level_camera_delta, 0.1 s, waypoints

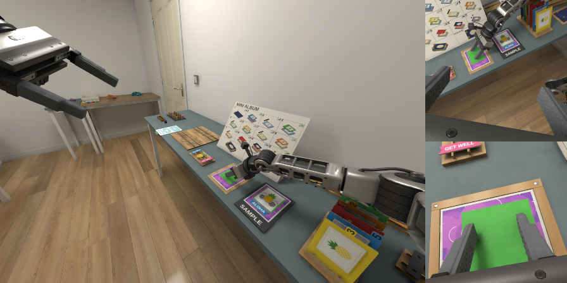R 92 425 514, -41 70 58, 81 0 59, 50. L -224 43 285, 76 61 22, 3 31 -95, 110. Base. Camera 1247, 0 46 89, 100 0 0

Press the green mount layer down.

R500505500500500500500 L500500500 B500500500
